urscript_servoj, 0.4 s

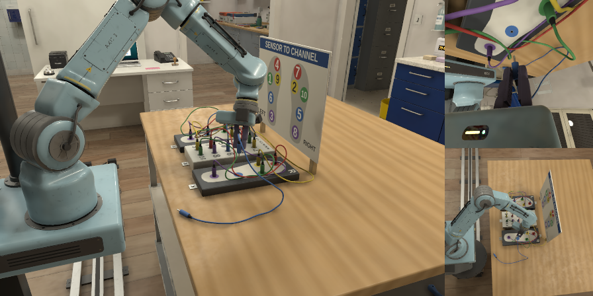R joints -36 42 -36 102 -16 70 107, 517 36 117, -25 -36 -90, 83 -56 0, 10. Torso joints 515. Base. Camera 204 -741 480, 29 87 -41, 95 -32 0
servoj([-0.6360, 0.7344, -0.6301, 1.7809, -0.2720, 1.2162, 1.8729])
rq_move(219)
set_torso([0.515])
set_base([0.000, 0.000, 0.0000])

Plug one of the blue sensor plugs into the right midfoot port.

servoj([-0.6477, 0.8474, -0.6340, 1.7530, -0.2834, 1.2265, 1.9168])
rq_move(254)
set_base([0.000, 0.000, 0.0001])
